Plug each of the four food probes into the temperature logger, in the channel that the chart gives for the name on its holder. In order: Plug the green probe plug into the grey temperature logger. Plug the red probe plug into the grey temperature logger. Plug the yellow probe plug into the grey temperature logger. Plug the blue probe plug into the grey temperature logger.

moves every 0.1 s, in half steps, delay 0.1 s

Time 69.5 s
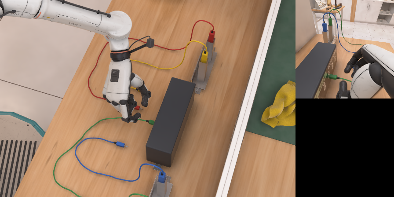C560 R483857448545586478456500410012t524543655i524592657m509561603r486559589l469556581e382747472

R464532557500496500500r500499502l501499503
R474544542r500499502
R483548527500498500500
R491542511500498500500r500499501
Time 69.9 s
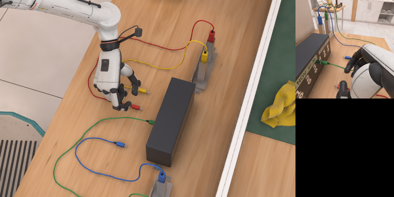C560 R475863461546586478458500409012t524543655i524591657m508561605r486558592l470555584e380747477

R493532505r500499501
R496520502502498500500
R498510498
hold
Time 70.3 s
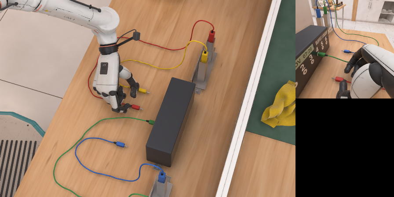C560 R474871463547586479459500409012t524543655i524591657m508561605r486557594l470555584e382751480

R498500498
hold
hold
R498498498500498500500
R500502496
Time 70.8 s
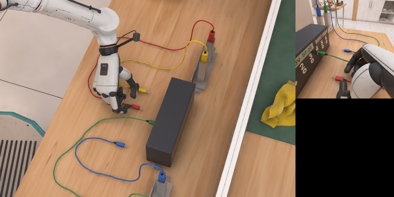C560 R474872463547586479459500409012t524543655i524591657m508561605r486557594l470555584e382751480

R501504494
R501506492
R501508492
R503508492500498500500
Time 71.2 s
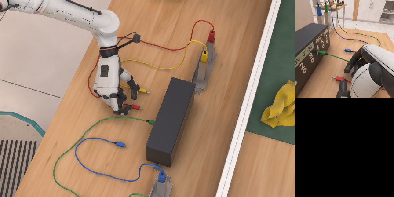C560 R475873462547586479460500409012t524543655i524591657m508561605r486557594l470555584e383751479

R503508492
R501508494
R502508496
R502506498
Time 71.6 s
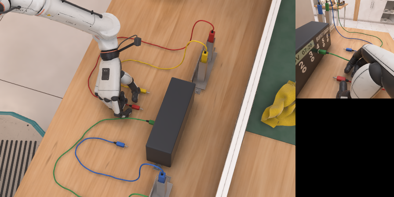C560 R476875460547586480460500408012t524543655i524591657m508561605r486557594l470555584e384752479

R502508498
R500510498
R498510498
R496510498
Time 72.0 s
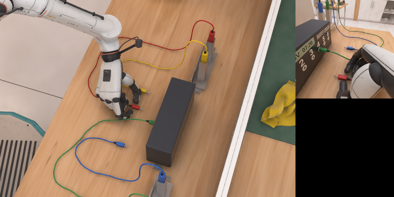C560 R476877460547586480460500408012t524543655i525591657m508561605r486557594l470555584e385754479

R498498498
hold
hold
hold
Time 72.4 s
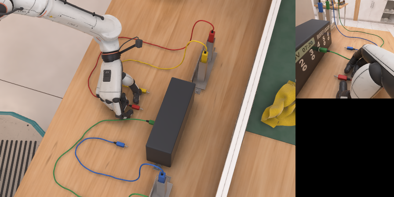C560 R476877460547586480460500408012t524543655i525591657m508561605r486557594l470555584e385754479

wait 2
Rt500505500i500495500
hold
Ri500495500
Rt500503500i501494500
hold
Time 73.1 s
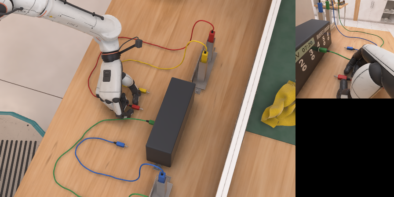C560 R476877460547586480460500408005t524547655i525587657m508561605r486557594l470555584e385754479

Rt500502500i501494500
Rt500503500i500494500
Rt500503500i500494500
Rt501504498i501495497
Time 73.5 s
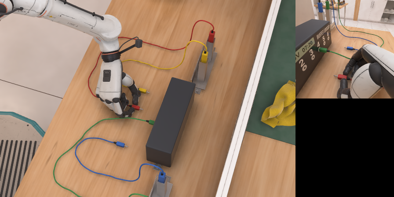C560 R476877460547586480460500408000t524549655i526581658m508561605r486557594l470555584e385754479

Rt502514493i503486492m500500497r500500497l500501497
Rt503523488i505478486m500500495r500500496l501500496
Rt502519491i503481489r500500496l501501496
Rt502515493i503485492m500500495r500500496l501501496
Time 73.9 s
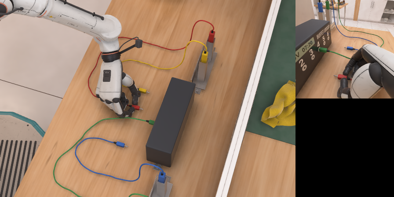C560 R476878460547586480460500408000t524551654i526579657m509562601r486557590l470556581e385754479

Rt501511495i502488494m500500496r500500496
Rm501500496r500501496l500501497
Rm501500496r500501496l500501497
Rm500500496r500501496l500501497
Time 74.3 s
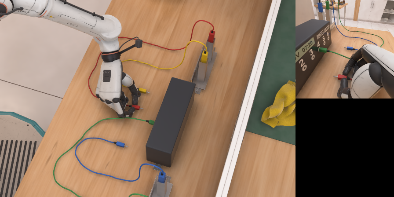C560 R476877460547586480460500408000t524551654i527579657m509562596r486558586l470557577e385754479

Rm500500496r500501496l500501497
Rm500501496r499501497l500501497
R496496498
R496488498m500502498r499502498
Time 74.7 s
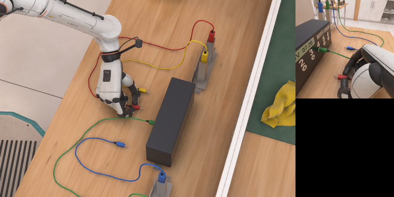C560 R476877460547586480460500408000t524551654i527579657m509562591r486559581l469559573e385754479

R498476496
R499466494502500498500
R497458486508502497500
R499448474514504497500
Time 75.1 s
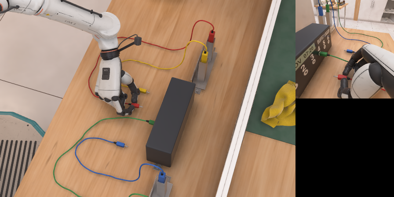C560 R476872460548586481460502408000t524551654i527579657m509564589r485560580l469559573e383751478

R498446456518504496500
R500448436525504492500t502512494i502487492r500501499
R501464424527506493500t502512495i502487493
R506482418527506495500
